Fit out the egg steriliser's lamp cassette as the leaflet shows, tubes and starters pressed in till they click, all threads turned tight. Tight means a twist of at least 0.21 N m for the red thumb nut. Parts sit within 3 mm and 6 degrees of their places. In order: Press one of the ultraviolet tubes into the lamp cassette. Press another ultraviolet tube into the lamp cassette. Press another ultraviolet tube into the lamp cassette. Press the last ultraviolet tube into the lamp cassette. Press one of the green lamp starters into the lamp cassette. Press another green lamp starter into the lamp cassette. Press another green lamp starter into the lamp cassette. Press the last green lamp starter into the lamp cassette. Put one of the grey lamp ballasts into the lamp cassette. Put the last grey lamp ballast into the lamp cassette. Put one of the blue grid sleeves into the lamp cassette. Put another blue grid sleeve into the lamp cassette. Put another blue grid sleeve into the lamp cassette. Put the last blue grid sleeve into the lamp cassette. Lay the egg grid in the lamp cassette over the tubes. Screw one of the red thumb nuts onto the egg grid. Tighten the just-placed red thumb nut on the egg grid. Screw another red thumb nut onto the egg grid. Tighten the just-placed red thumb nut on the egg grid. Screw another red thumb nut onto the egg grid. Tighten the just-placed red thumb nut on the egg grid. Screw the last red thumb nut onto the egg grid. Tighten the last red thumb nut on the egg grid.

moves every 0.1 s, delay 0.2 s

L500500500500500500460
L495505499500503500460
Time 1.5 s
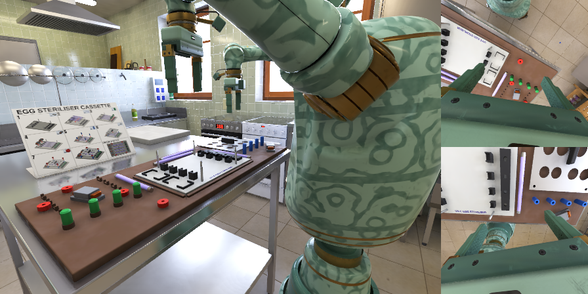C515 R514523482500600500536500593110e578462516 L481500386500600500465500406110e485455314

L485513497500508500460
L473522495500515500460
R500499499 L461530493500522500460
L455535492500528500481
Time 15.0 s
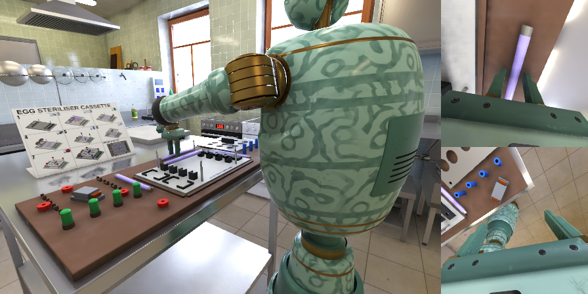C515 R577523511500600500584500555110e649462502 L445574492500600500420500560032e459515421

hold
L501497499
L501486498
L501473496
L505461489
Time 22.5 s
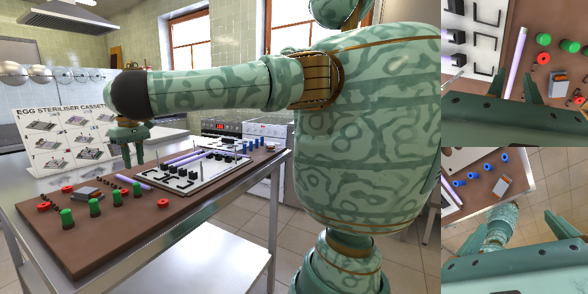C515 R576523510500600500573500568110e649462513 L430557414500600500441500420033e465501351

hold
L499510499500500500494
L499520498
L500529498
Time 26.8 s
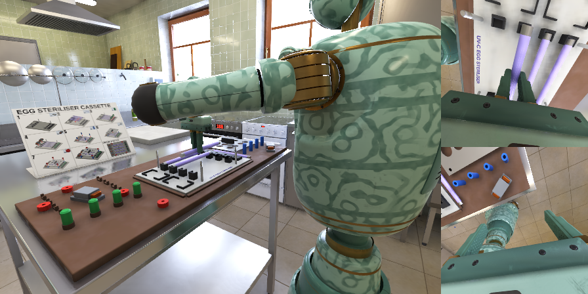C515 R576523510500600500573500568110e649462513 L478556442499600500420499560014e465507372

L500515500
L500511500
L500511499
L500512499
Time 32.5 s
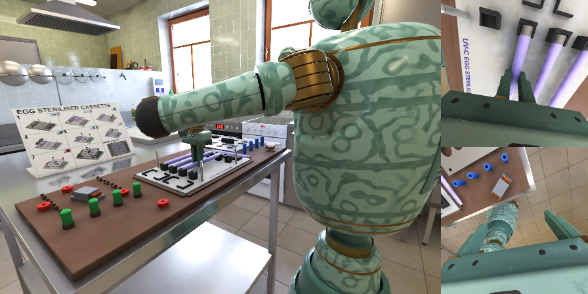C515 R576523510500600500573500568110e649462513 L477568442499600501420499560014e466514371

hold
R505502506500506500500 L500497499499500500519
R509505514500513500500e508511503 L500496499
R512508522500521500500e511516504 L500495499
R514509526500526500500e512516503 L501495500500501500500
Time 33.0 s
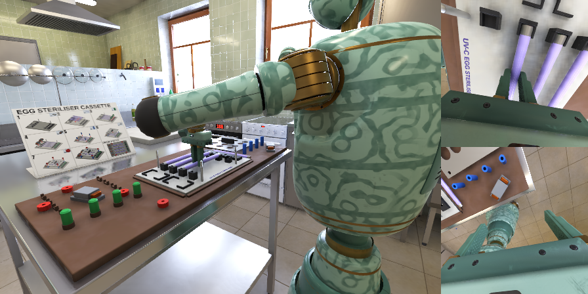C515 R577523512500600500577500564110e650462513 L477567442499600500420499560031e466513371

R515510527500528500500 L501486501500503500500
R514510525500527500500 L503475505500507500500
R512510521500522499500e508516503 L510472516500517500500
R509508516500515499500 L517477530500526500500
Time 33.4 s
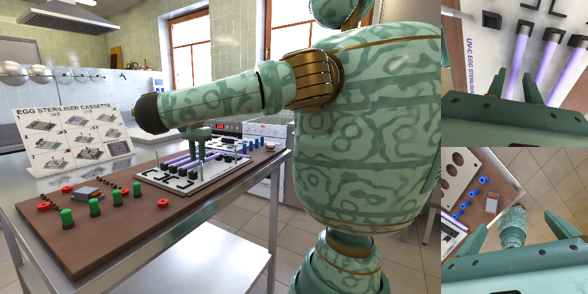C515 R582527523499600500595501532110e654469515 L477563442499600500422499563033e465511371

R505505510501508500500 L523484540499534500500
L526490545500539500500e517506549
L526495545500541500500e522511548
L525499544500541500500
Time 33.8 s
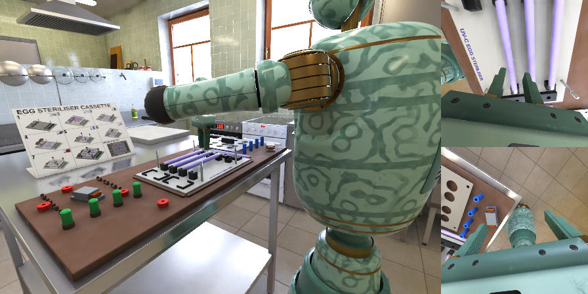C515 R585530529500600500599500513110e657473516 L484554456499600500453500588033e467508384

L525502544501541500500
L526504545501541500500
R501500499 L527505547501540500500
L527507546501537500500
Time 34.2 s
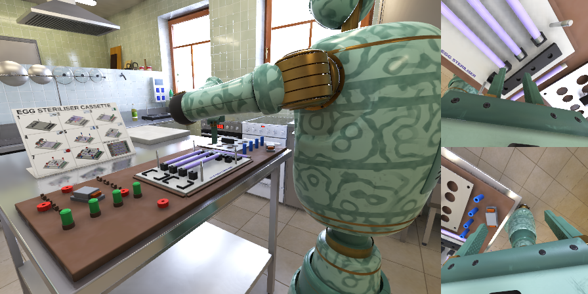C515 R585530529500600501599500513110e657473515 L494554475500600500511500599033e477512404

L522507538501529501500
L516506528501520501500
L508504515501510500500
hold
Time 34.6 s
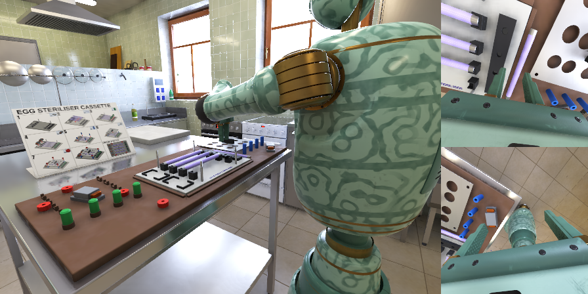C515 R586530529500600501599500513110e657473515 L503556493500600499555501583033e493514422

hold
hold
hold
hold
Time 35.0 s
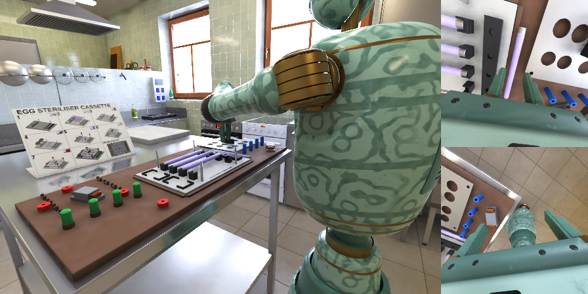C515 R585530529500600501599500513110e657473515 L504557495500600500560500580033e497515425

L503507495501500500466
L507515490
L508521488
L508522488
L507518491
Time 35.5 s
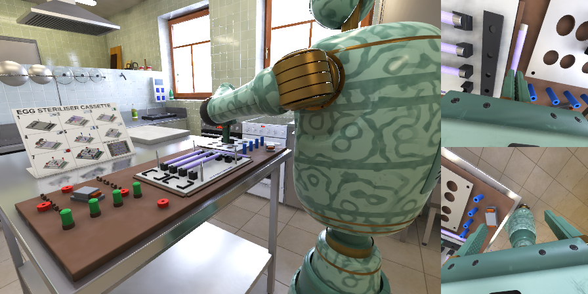C515 R586530529500600500599500513110e657474515 L506560494500600501560500580000e496517423

L504514495
L501511497
L500509499
L500506500
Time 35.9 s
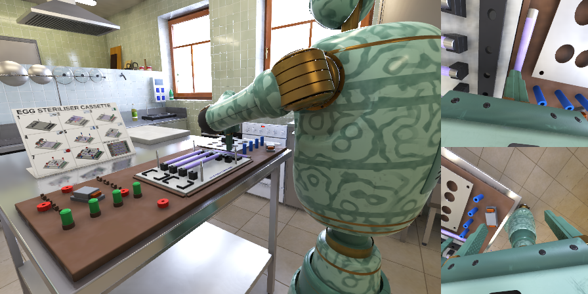C515 R586530529500600500599500513110e657474515 L508568490500600501560500580000e495523420

L501502500
L502501502
L504501504
L506501506
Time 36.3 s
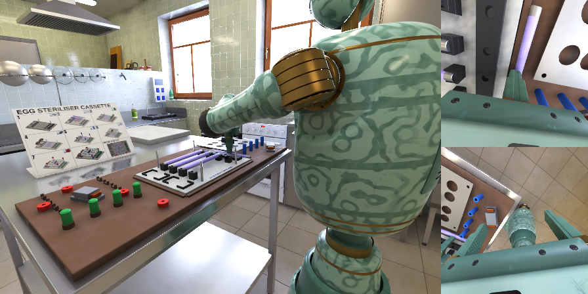C515 R586530529500600501599500513110e657473515 L508570490500600501560500580000e495525420

L506501506
L506501506
L506501506
L506501507
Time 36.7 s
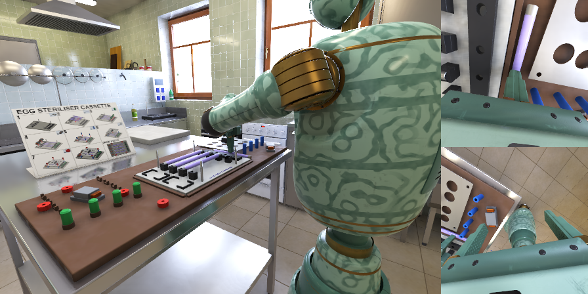C515 R586530529500600500599500513110e657474515 L510570493500600501560500580000e498524422

L506501507
L506501506
L505501505
L503501503
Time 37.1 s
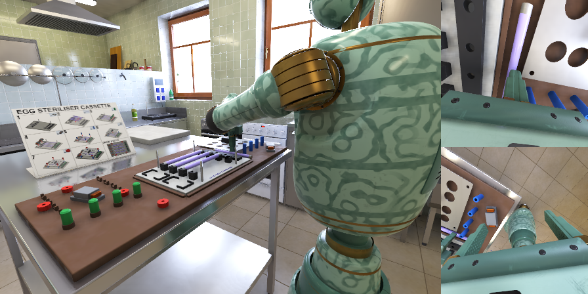C515 R586530529500600501599500513110e657474515 L512570495500600500560500580000e501523424

L501500501
L499493500
L497485500
L490476502
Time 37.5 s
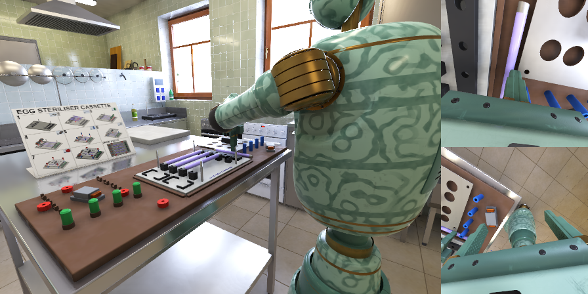C515 R586530529500600500599500513110e657474515 L514570497500600500560500580000e503522426

L484473503
L483475502
L488481501
L493489501
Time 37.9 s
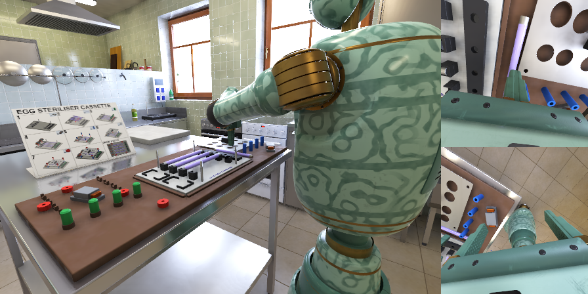C515 R586530529500600500599500513110e657474515 L510562498500600501560500580000e501517427

hold
hold
L500500499500500501500
hold
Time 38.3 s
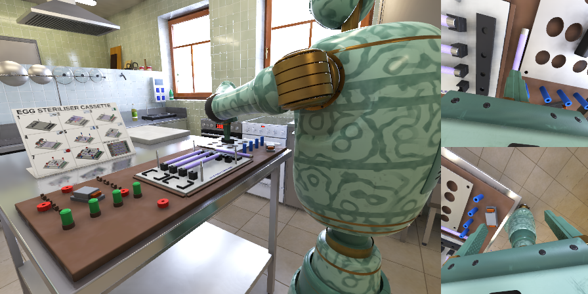C515 R586530529500600500599500513110e657474515 L506557498500600501560499580000e500514427

hold
L501511501500500500519
L502522502
L503525502
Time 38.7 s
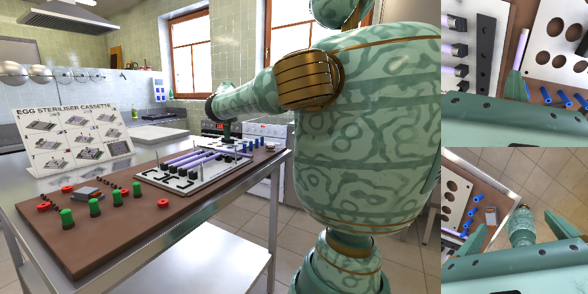C515 R586530529500600500599500513110e657474515 L506557498499600501560500580000e500514427

L502521501
L501518500
L500516499
L500515500
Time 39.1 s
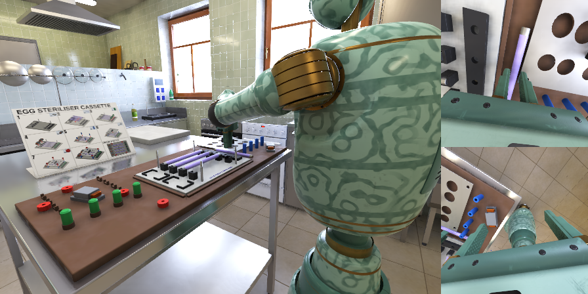C515 R586530529500600500599500513110e657474515 L507567499499600500560500580019e502519427

L500513500
L500509500
L500509499
hold
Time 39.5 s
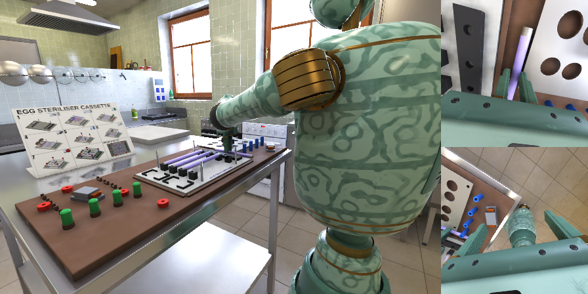C515 R586530528500600501599500513110e657473515 L507571499499600501560499580019e503521427

hold
L500499499499498500500
L500490499499494500500
L501485499499483501500
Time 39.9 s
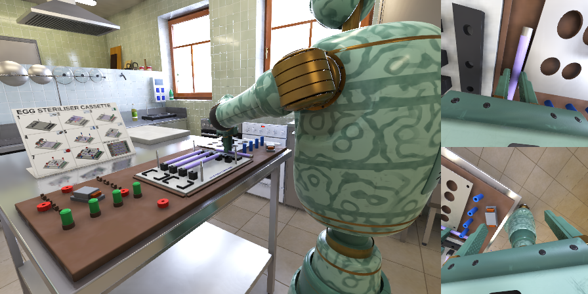C515 R586530529500600501599500513110e657474515 L507571499500600501560499580019e503521427

L501485498500471501500
L502489498500464500500
L502492498500463500500
L503492498500462500500
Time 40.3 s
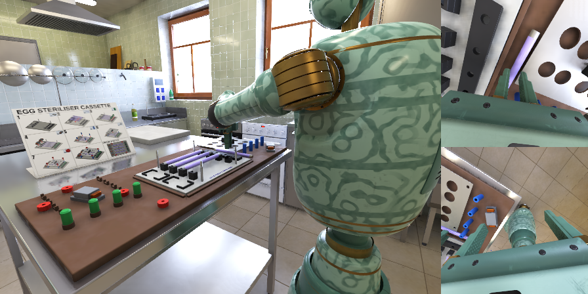C515 R586530529500600501599500513110e657474515 L507566499499600501534500594019e502519427

L503492497500462500500
L503493497500462499500
L503494497500462499500
L504494497500462500500
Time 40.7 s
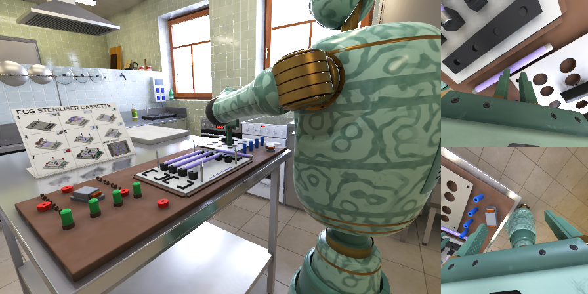C515 R586530529500600500599500513110e657474515 L509563498499600501480499598019e500517427

L504494497500463500500
L505495496500462500500
L505496496500462499500
L505496496500462499500
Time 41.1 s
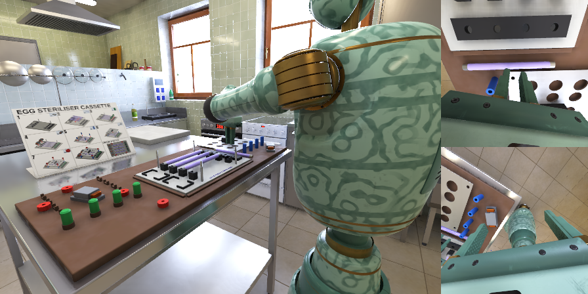C515 R586530529500600500599500513110e657474515 L510561497499600501432499574019e499515426

L504495496500462499500
L504495496500462500500
L505496496500462500500
L506497496500462500500
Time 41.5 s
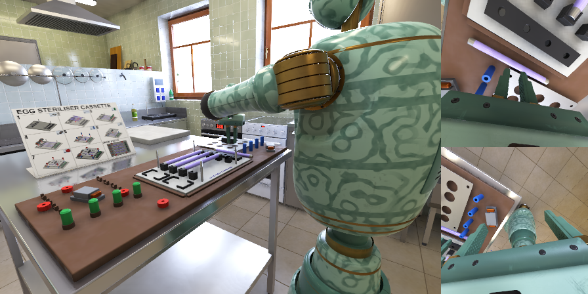C515 R586530529500600500599500513110e657474515 L512559495499600501402499521019e496511425

L506497496500462500500
L506496495500462499500
L506496495500462499500
L506497495500462500500
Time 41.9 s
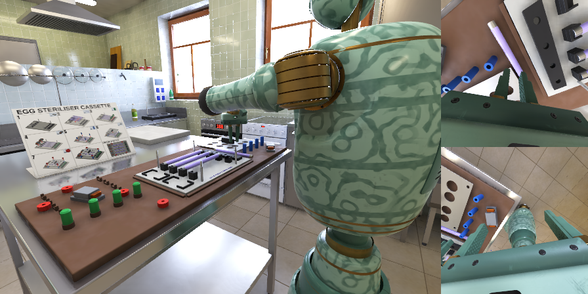C515 R586530529500600500599500513110e657474515 L514558494499600501404499473019e495508425

L507498495500464500500
L506498495500471500500
L505498496500479499500
L502499498500489499500
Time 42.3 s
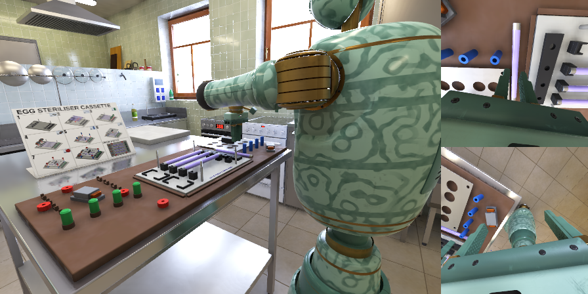C515 R586530529500600500599500513110e657474515 L517557492499600500430500429019e494504424

L501500499500496500500
hold
hold
L500509499500500500504
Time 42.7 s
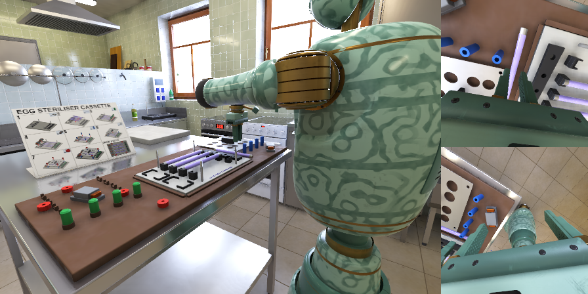C515 R585530529500600500599500513110e657474515 L518557492499600500441500419019e493503424

L499519498
L499529498
L499531499e502524497
L500528499
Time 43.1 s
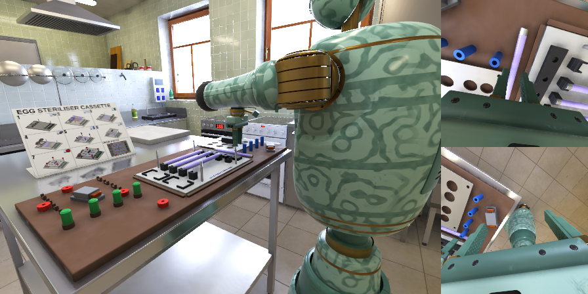C515 R586530529500600500599500513110e657474515 L518562491499600500441500419023e493505424

L500521500
L500511500
hold
hold
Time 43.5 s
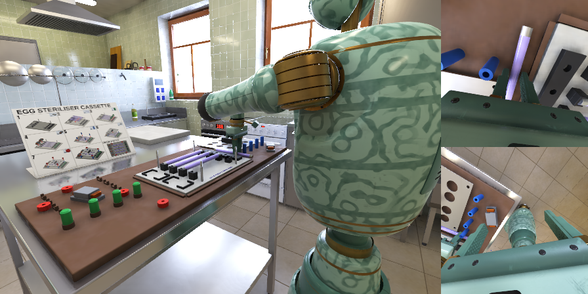C515 R586530529500600500599500513110e657474515 L517573491499600500441500419023e494513424

L500499500500500500477
hold
hold
hold
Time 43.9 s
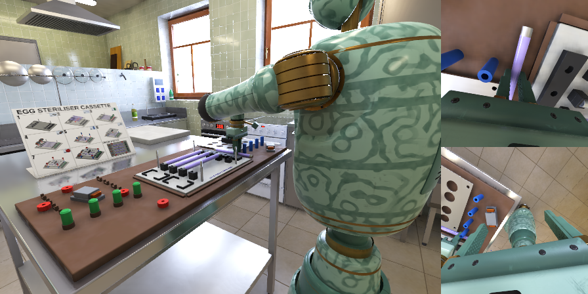C515 R586530529500600500599500513110e657474515 L517574492499600500441500419014e495514424

L500497499
L500487499
L499474498500502500500
L498462495500509500500
L494457489500516500500
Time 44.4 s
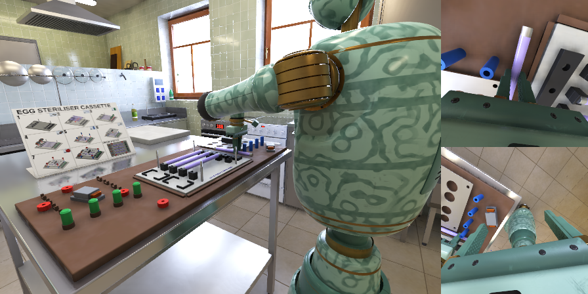C515 R586530529500600500599500513110e657474515 L517568491499600500440500420014e494511423

L488459479500524500500
L481466468499530500500
L476475459499535500500
L473484453499538500500
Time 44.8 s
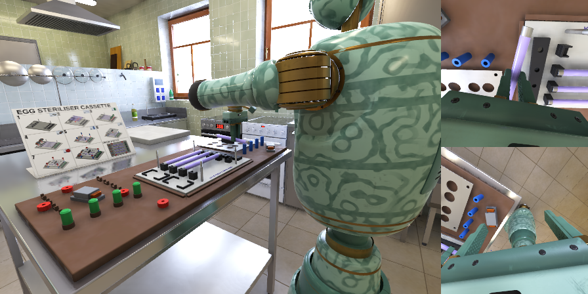C515 R586530529500600500599500513110e657474515 L513552483499600501418500442014e485502417

L471491450499539500500e468509456
L471496450499540500500
L470500449499541500500
L470503449499540500500
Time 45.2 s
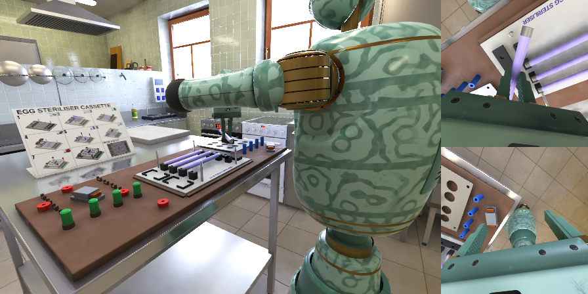C515 R586530529500600500599500513110e657474515 L504548466499600502401500487014e475503404

L470507448498538500500e484518447
L472509450499534500500e489519447
L477509459499526500500e494515457
L484508471499517501500
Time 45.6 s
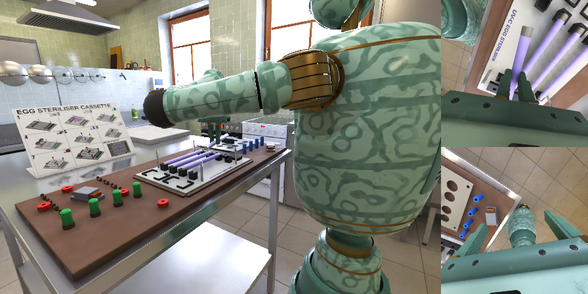C515 R585530529500600500599500513110e657474515 L493549445500600501409499541014e467510382

L491505485499509501500
hold
hold
hold
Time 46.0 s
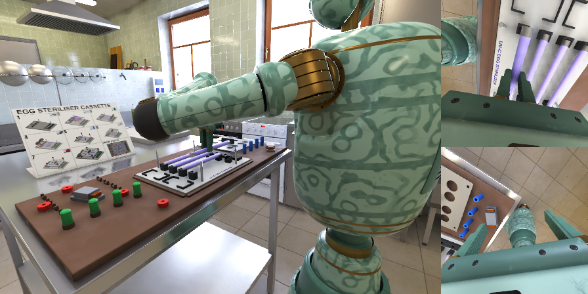C515 R586530529500600500599500513110e657474515 L487552434499600500420499560014e466514368

hold
L501512499
L501524500
L500528500
L500525500
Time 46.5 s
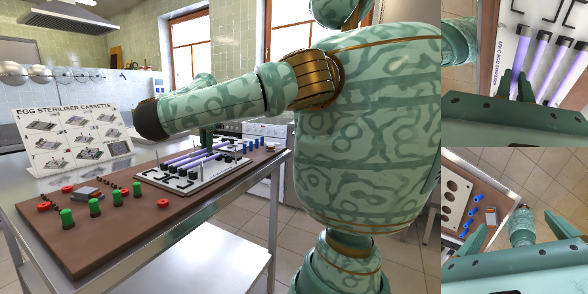C515 R586530529500600500599500513110e657474515 L487554434499600500420499560014e466515368

L500520499
L500515499
L500512500
L500512500
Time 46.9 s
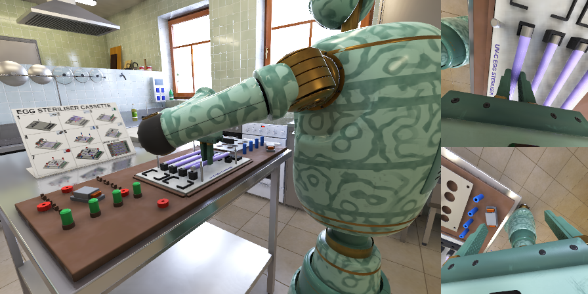C515 R585530529500600500599500513110e657474515 L487564434499600500420500560014e468523366

L500512500
L500516499
L500517499
hold
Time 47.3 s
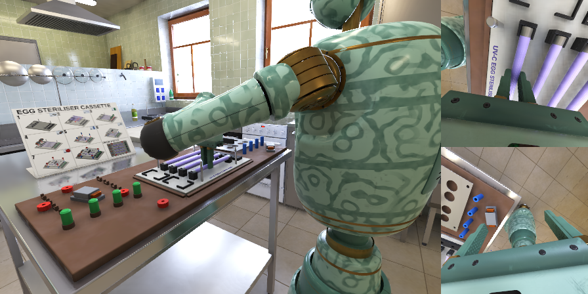C515 R586530529500600501599500513110e657473515 L487567434499600501420499560014e469525366

hold
hold
L500508499
L500501499e501503500
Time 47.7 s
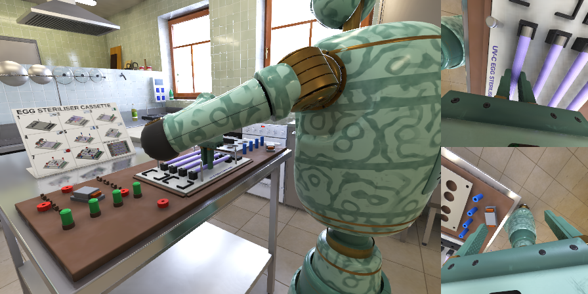C515 R586530529500600501599500513110e657474515 L487568434498600501420498560014e469525366

L500499499
L500498499
hold
hold
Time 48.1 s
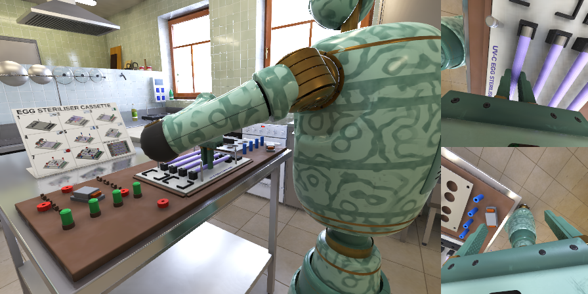C515 R585530529500600500599500513110e657474515 L487568434499600501420499560014e469526366

hold
L500497499500500499519
L500496499
L500496499
L500495500
